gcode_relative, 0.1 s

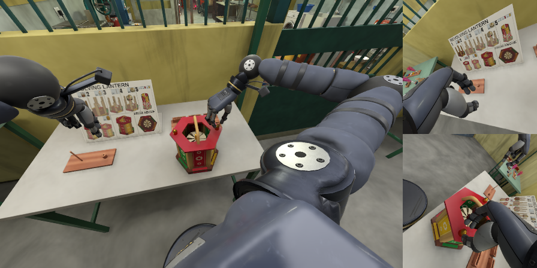R 359 -363 231, 1 1 -100, 31 95 1, 20, tips 15 29 124, 23 65 126, 6 64 125, -9 41 65, -21 39 59. L 526 3 315, 0 0 -100, -100 2 0, 21, tips 15 -29 125, 23 -64 126, 7 -65 126, -10 -41 66, -22 -39 59. Base. Camera 109 -52 610, 49 -44 -75, -66 -75 0

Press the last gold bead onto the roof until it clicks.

T1 G91 G1 X-5.7 Y5.6 Z15.1 A0.0 B0.0 C0.0 S30.5
T1 M100 (thumb) 0.0 -6.5 0.0
T1 M100 (index) 0.0 6.9 0.0
T1 M100 (middle) 0.0 6.5 0.0
